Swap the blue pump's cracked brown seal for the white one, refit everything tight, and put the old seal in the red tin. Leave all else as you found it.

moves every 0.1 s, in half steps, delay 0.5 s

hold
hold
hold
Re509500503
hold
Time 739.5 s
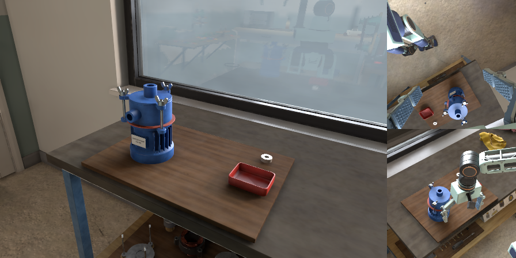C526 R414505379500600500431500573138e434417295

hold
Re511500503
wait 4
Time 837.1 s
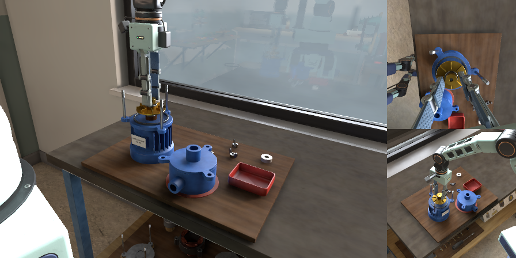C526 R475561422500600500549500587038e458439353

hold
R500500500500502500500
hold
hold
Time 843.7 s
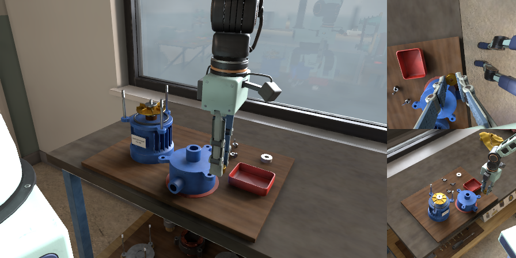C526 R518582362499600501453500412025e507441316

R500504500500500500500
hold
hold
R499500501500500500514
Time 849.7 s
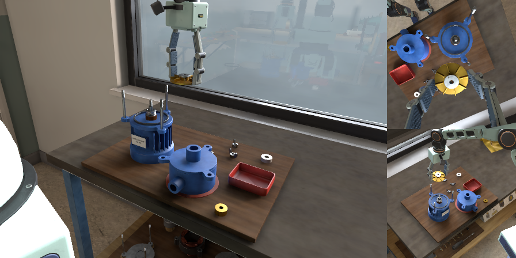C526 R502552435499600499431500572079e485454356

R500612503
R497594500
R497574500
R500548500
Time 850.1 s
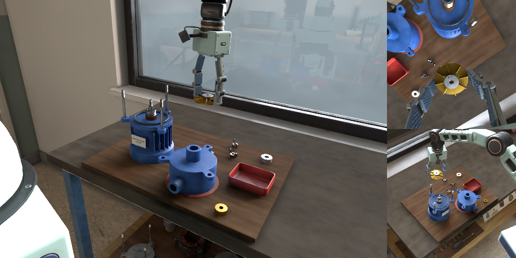C526 R515573441499600499440500580079e490472365

R500528500
R500510500
hold
hold
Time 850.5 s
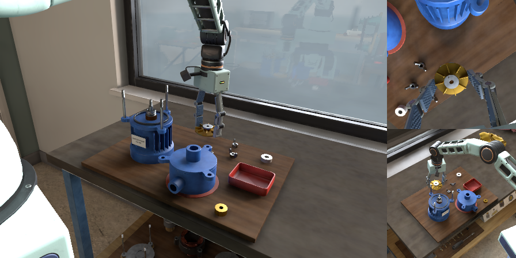C526 R516596442500600500441500581079e491485369

R497502500500500500513
hold
hold
hold
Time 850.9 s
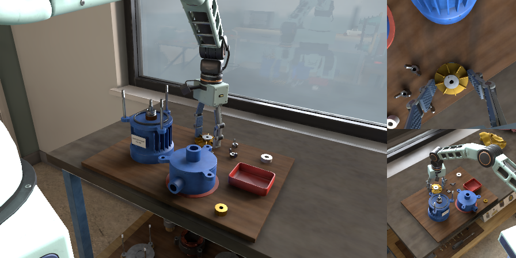C526 R516601442500600500441500580079e491488369

R501486501
R501460501
R500428500
R500398497
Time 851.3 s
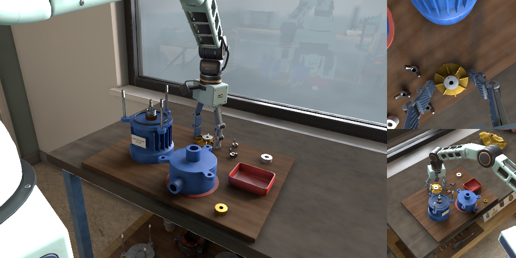C526 R516602442500600500440500580092e491488369

R499380499
R499380499e498440476
R490378496499500501460
R477382486499500501460
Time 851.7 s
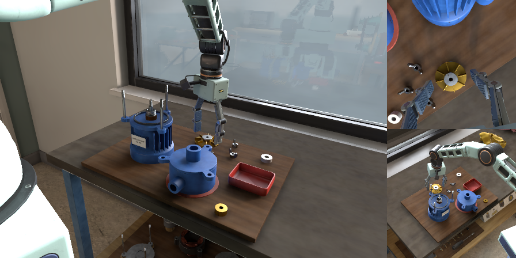C526 R516590442500600500441500580092e491482368

R449398475499500501460
R423424464500500500464
R405454454
R395480447497498500500
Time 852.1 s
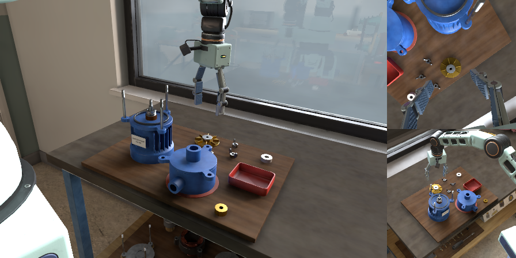C526 R515567442500600501441500580092e489467362

R393500446
R400512450
R417516459
R447514474
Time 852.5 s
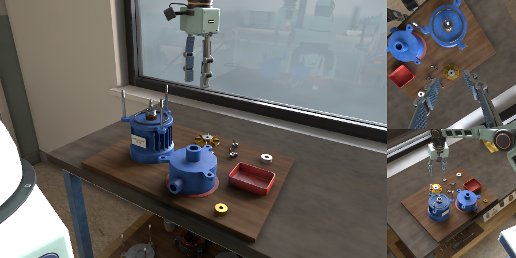C526 R500550434500600501441499580050e481448353

R472510486
R489502494
R497500500
hold
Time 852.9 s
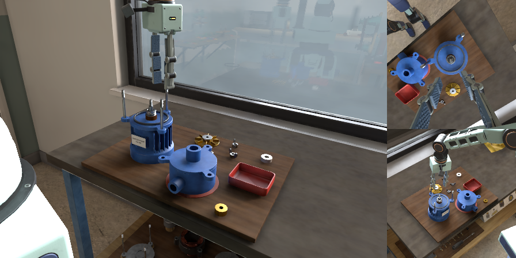C526 R479551424501600501440500580050e472438347

hold
hold
R500524500
R500550500
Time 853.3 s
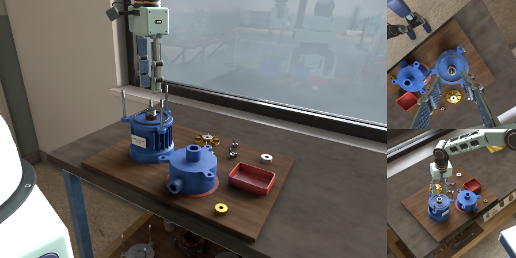C526 R475552422500600500440500580050e470437347

R500572500
R500578500
R500566500
R499544501501500501469
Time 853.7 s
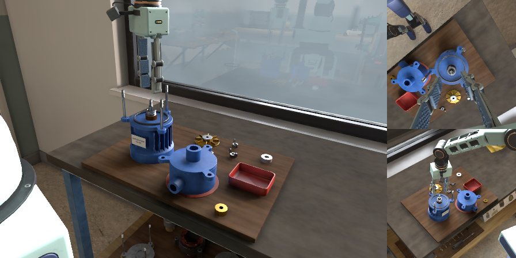C526 R475554422500600500440500580050e471438348

R500522500
hold
hold
hold
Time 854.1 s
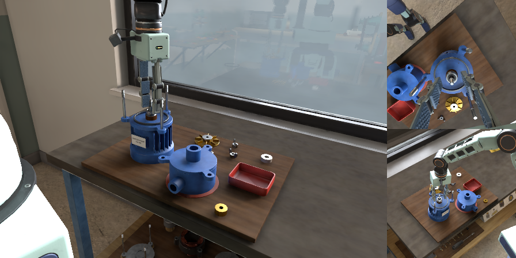C526 R475570422500600500440500580050e472444354

R500486500
R500474500
R500462500
R500454500
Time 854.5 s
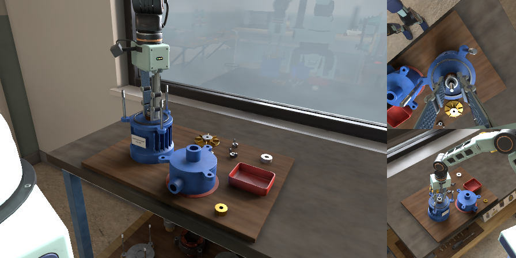C526 R475573422499600500440500580029e473445355

R500454500
R500452500e501484482
R500440500e500480477
R500430497e495476473
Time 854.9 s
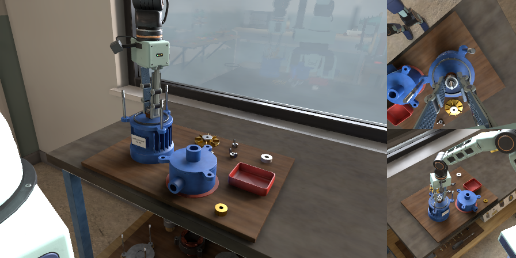C526 R475569422499600500440500580029e472443353

R506432491
R515438481499502499500
R534460463499506499500
R552484441500510500500
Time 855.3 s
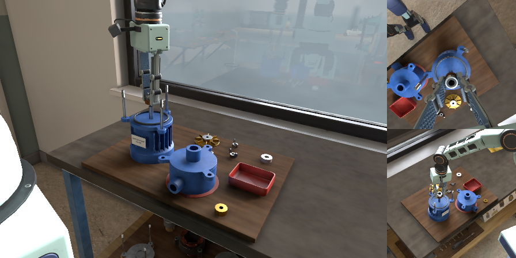C526 R475558422500600501440499580029e472439349

R568514424499514501500
R578532414499514501500
R581540411500514500500
R584542408499516499500
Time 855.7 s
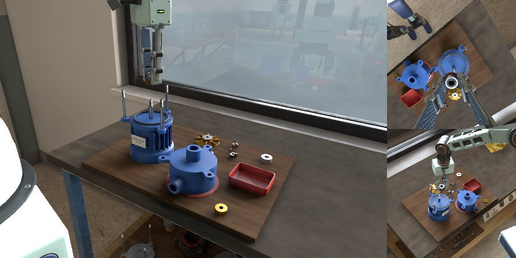C526 R478545418500600500442500581029e471433341

R580540410499516499500
R582542407499516499500
R581540411500516500500
R582542410499516499500
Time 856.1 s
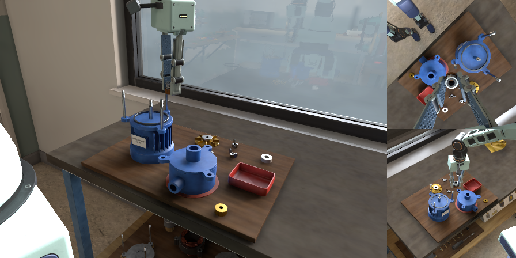C526 R495550400500600501450499587029e475428331

R581542411499514499500
R575546414499514499500
R564562429500512500500e558526489
R552584444500510500500
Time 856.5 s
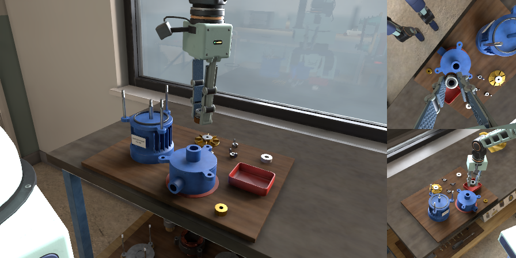C526 R512559379499600501462499592029e481428325

R536602463499506499500
R521606479499504499500
R507594490
R501574499
